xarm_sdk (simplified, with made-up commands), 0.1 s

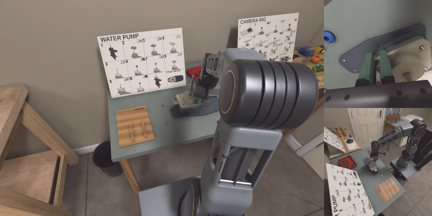R 431 -137 98, 2 3 -100, 27 96 3, 12. Base. Head -14 49. Camera 16 147 590, 64 -16 -75, -25 -97 0
arm.set_servo_cartesian([430.9, -136.5, 98.4, 178.2, 0.6, 164.2])
arm.set_gripper_position(106)
base.move(0.0, 0.0, 0.0)
head.move(-14.3, 48.6)

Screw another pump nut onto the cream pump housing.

arm.set_servo_cartesian([431.8, -136.8, 98.4, 178.0, 0.8, 164.1])
arm.set_gripper_position(218)
